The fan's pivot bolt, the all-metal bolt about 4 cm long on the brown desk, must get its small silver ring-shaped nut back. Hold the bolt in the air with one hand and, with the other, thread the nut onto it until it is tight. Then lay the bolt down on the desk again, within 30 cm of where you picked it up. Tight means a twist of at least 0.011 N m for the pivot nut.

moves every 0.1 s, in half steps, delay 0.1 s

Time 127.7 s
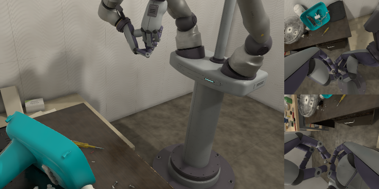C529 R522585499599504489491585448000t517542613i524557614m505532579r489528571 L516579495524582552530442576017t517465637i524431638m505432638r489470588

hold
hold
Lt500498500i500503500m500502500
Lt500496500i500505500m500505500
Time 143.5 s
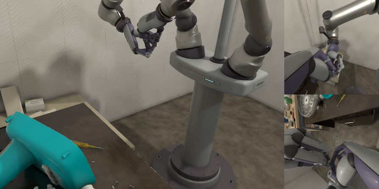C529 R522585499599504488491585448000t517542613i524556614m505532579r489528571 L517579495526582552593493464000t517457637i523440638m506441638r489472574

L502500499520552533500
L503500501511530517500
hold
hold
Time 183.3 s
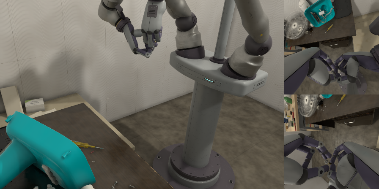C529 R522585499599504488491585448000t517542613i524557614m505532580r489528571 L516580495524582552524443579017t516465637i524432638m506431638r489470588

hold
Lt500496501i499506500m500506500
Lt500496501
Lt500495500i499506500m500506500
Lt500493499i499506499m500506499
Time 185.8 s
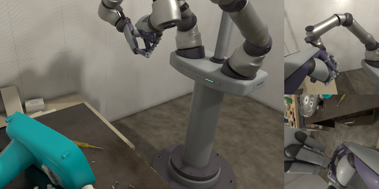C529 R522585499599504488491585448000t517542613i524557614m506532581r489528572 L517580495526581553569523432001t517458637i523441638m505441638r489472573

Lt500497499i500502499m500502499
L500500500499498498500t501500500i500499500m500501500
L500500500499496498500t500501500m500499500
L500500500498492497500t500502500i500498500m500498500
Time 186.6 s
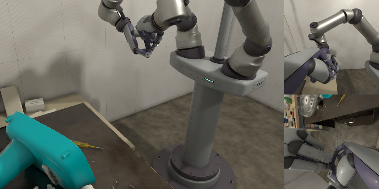C529 R522585499599504488491585448000t517542613i524557614m505532581r489528572 L517580495526581553582511444007t517461637i523437638m506438638r489472573

L498500501472412444500i500496500m500496500r500498510
L497500499472412444500r500498509
L498500501469412444500
L497500499469412444500r500499504
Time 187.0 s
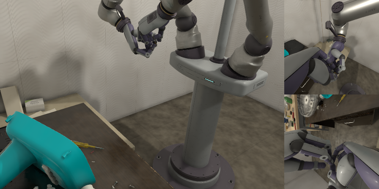C529 R522585499599504489491585448000t517542613i524557614m506532581r489528572 L517580496526580554595468502017t517465637i524432638m505432638r489470584

L496500501469410444500
L497502499472414444500
L497502499475428452500r500500501
L499500498479442461500
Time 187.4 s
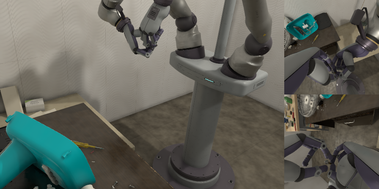C529 R522585499599504489491585448000t517542613i524557614m505532581r489528572 L516580495524581553554443562017t517465637i524432638m506432638r489469588

L500500500487466477500
hold
hold
hold
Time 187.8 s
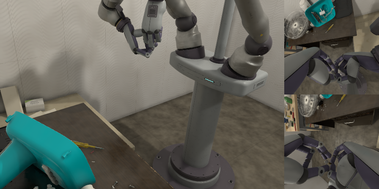C529 R522585499599504488491585448000t517542613i524557614m506532581r489528572 L516580495524582552523443579017t517465637i524432638m505432638r489470588

Lt500494500i500505500m500505500
hold
Lt500494500i500505500m500505500
Lt500494500i499505500m500505500
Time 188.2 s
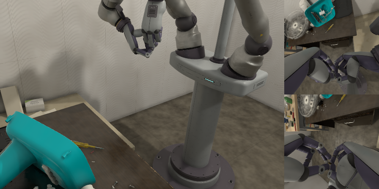C529 R522585499599504488491585448000t517542613i524557614m506532581r489528572 L516580495524582552524443579008t517461637i524436638m506436638r489470588

Lt500500499i500505500m500505500
Li499506500m500505500
Lt500495498i500501499m500501499
Lt501489498i500501499m500501499r500501496
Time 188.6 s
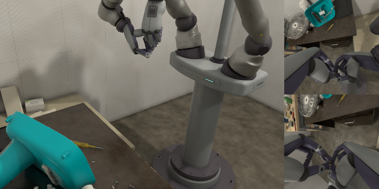C529 R522585499599504488491585448000t517542613i524557614m505532581r489528572 L516580495524582552524443579003t516461637i523441638m505441638r489470588

L498500501501502502500t501489498r500502495
L500500500501504502500i500503499m500502499r500502495
L500500500506516508500t500494498i500505498m500503498r500501495
L500500500513534523500r500501495
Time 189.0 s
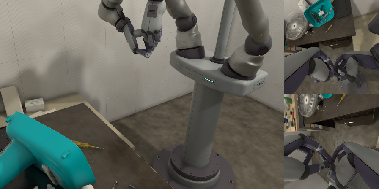C529 R522585499599504488491585448000t518542613i524557614m505532581r489528572 L516580495525582552527443578001t517456637i523438638m506440638r489471583

L502500499518556536500r500501495
L503500501523574548500i500504499m500502499r500501495
L503498501527584554500
L502498499529586557500r500500496
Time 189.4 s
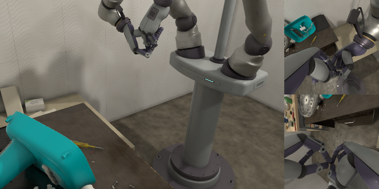C529 R522585499599504488491585448000t517542613i524557614m506532581r489528572 L516580496526581552572447546001t517457637i523439638m505440637r489473577

L500498500529588560500
L500500500528586559500
L502500499529586557500r500499498
L502500499529590557500
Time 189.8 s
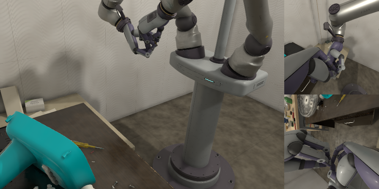C529 R522585499599504488491585448000t517542613i524557614m505532581r489528572 L517580496525581552596482481001t517457637i523439638m506440637r489472574

L502500499528580551500
L500500500523562540500
L502502499514540524500
L500502500507518510500
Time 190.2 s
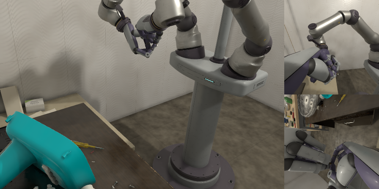C529 R522585499599504488491585448000t517542613i524557614m505532581r489528572 L517580495525581553573520435001t517457637i523439638m506440637r489472572

hold
hold
Lt500495499i500503499m500502499
Lt500498500i500501500m500501500
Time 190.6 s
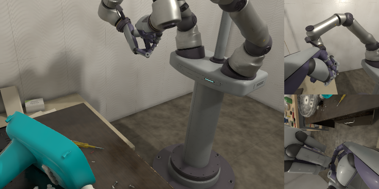C529 R522585499599504488491585448000t517542613i524557614m506532581r489528572 L517580495526581553570522432001t517457637i523439638m506440637r489472572

L500500500499498498500t500501500i500499500m500499500
L500500500497492495500i500499500m500498500
L500500500493478486500t500502500i500498500m500498500
L498498501488462475500t500502500i500497500m500497500
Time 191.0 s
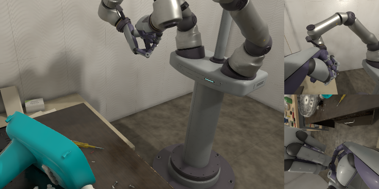C529 R522585499599504488491585448000t517542613i524557614m506532581r489528572 L517580495526581553574519435004t517458637i523438638m506439638r489472572

L498498501481440462500t500506500i501494500m500494500r500500503
L498500501476422451500i501494500m500494500r500499509
L500500500472414444500i500496500m500496500r500499512
L498500501470414445500t500502500i500499500r500498510
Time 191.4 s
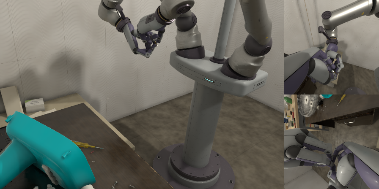C529 R522585499599504489491585448000t517542613i524557614m506532581r489528572 L517580496526580554596484477015t517464637i524432638m506433638r489471578

L498498501469412444500r500499507
L497500499469412444500r500499504
L497500499469412444500
L497500499470414445500
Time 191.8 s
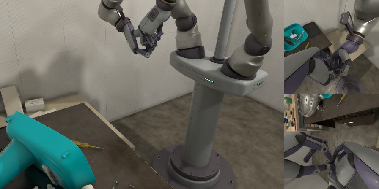C529 R522585499599504489491585448000t517542613i524557614m505532581r489528572 L516580495525581553574449543017t517465637i524431638m505432638r489470587

L497500499475424452500
L497502499480442463500r500500501
L500502500488468479500
L501502502496490491500
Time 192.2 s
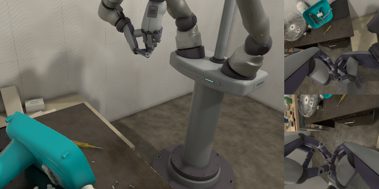C529 R522585499599504489491585448000t517542613i524557614m505532581r489528572 L516580495524582552526443578017t516465637i524431638m506432638r489470588

L500500500
Lt500501500
hold
Lt500497500i500505500m500503500
Lt500495500i499507500m500505500
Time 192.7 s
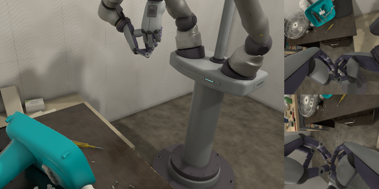C529 R522585499599504488491585448000t517542613i524557614m505532581r489528572 L516580495525582552523443579017t516465637i524431638m505432638r489470588

Lt500495500i499507499m500505500
Lt500495500i499507499m500505500
L500502500501502502500t500495500i499506500m500505500
L500500500501504502500t500499500m500505500
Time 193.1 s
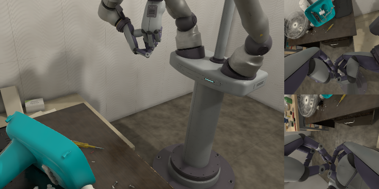C529 R522585499599504488491585448000t517542613i524557614m506532581r489528572 L516580495525582552523443579006t516460637i523439638m505437638r489470588

L500500500503506505500t500498499i500501500m500501500
L501500502507520514500t501493498i500502499m500501499r500500498
L503500501511536524500t501490497i500502498m500502498r500502495
L502500499516554535500i500503498
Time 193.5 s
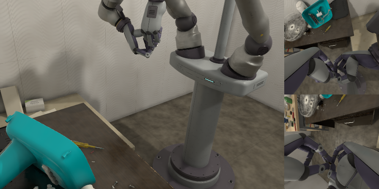C529 R522585499599504488491585448000t517542613i524557614m506532581r489528572 L516580495525582552533442575003t516460637i523441638m505439638r489470588

L500500500521566541500i500505498m500504498r500501495
L502498499521568546500t500493498r500501495
L502498499521568546500r500501495
L502498499519556538500r500501495
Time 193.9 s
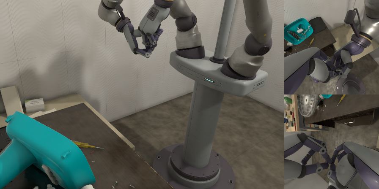C529 R522585499599504488491585448000t517542613i524557614m506532581r489528572 L516580496525581553575449542001t517458637i523441638m506440638r489471582

L500500500514540527500r500501495
L500500500508522516500
Lr500500497
hold
